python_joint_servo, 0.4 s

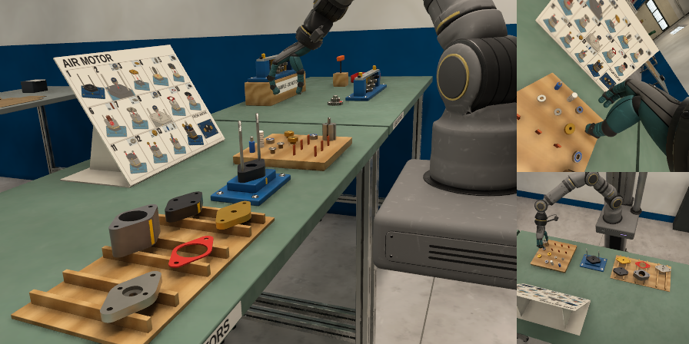R joints 48 31 3 82 35 46 -66, 489 -317 148, 0 1 -100, 100 1 0, 45, tips 13 10 105, 18 68 106, 3 68 105. Torso joints 562. Base. Camera 50 783 306, 41 -86 -29, -91 -42 -5
arm.servo_j([0.831, 0.540, 0.047, 1.425, 0.613, 0.804, -1.154])
arm.gripper.move(0.045)
arm.move_thumb(0.013, 0.010, 0.105)
arm.move_index(0.018, 0.068, 0.106)
arm.move_middle(0.003, 0.068, 0.105)
torso.move(0.562)
base.move(0.000, 0.000, 0.000)

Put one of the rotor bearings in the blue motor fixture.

arm.servo_j([0.781, 0.812, 0.090, 1.296, 0.635, 0.630, -1.188])
arm.gripper.move(0.030)
arm.move_thumb(0.013, 0.023, 0.103)
arm.move_index(0.018, 0.057, 0.104)
arm.move_middle(0.004, 0.061, 0.105)
